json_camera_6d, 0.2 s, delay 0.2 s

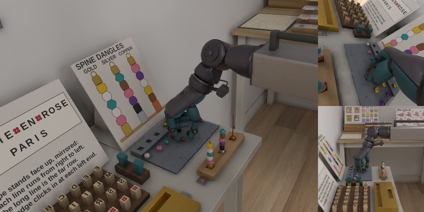R 66 79 786, 16 87 46, -99 16 3, 6, tips 15 30 122, 15 66 122, 6 37 87, -9 31 78, -18 32 70. Base. Camera 1300, -11 -85 -51
{"arm": {"position": [0.066, 0.079, 0.786], "rotation": [0.053, 0.460, -0.886, -0.986, 0.165, 0.027], "gripper": 0.006, "thumb": [0.015, 0.030, 0.122], "index": [0.015, 0.066, 0.122], "middle": [0.006, 0.037, 0.087], "ring": [-0.009, 0.031, 0.078], "little": [-0.018, 0.032, 0.070]}, "base": [0.000, 0.000, 0.000]}

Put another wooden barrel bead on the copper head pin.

{"arm": {"position": [0.066, 0.081, 0.787], "rotation": [0.053, 0.460, -0.886, -0.986, 0.165, 0.027], "gripper": 0.002, "thumb": [0.015, 0.036, 0.122], "index": [0.015, 0.066, 0.123], "middle": [0.006, 0.037, 0.087], "ring": [-0.009, 0.032, 0.077], "little": [-0.017, 0.032, 0.071]}, "base": [0.000, 0.000, 0.000]}
